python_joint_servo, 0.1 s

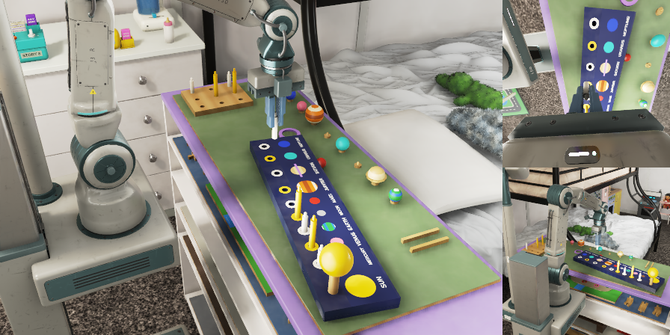R joints -3 1 -16 115 1 64 79, 423 -81 188, 0 1 -100, 100 -4 0, 10. Torso joints 543. Base. Camera -49 -999 754, 34 76 -56, 91 -42 -1
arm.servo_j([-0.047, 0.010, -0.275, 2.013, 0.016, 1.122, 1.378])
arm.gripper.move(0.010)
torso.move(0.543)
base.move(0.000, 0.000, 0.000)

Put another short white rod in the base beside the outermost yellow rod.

arm.servo_j([0.033, 0.044, -0.344, 1.992, 0.019, 1.109, 1.297])
arm.gripper.move(0.000)
